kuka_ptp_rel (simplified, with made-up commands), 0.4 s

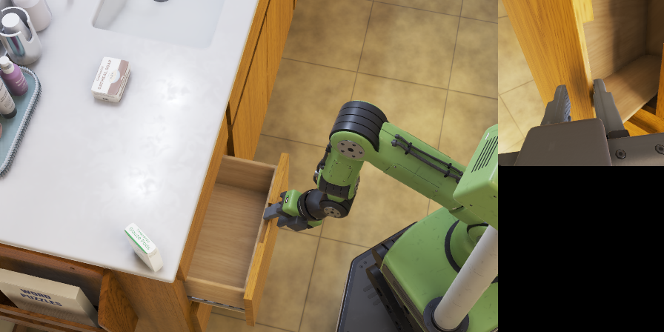R joints -34 61 6 125 0 -42 -100, 355 292 577, 43 42 -80, 57 57 60, 30. Torso joints 10. Camera -249 663 2283, 39 -20 -90, -51 -86 -3

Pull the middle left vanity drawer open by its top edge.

PTP_REL {A1 -0.50, A2 -6.32, A3 -0.78, A4 10.06, A5 2.05, A6 11.44, A7 2.09}
GRIP(28.2)
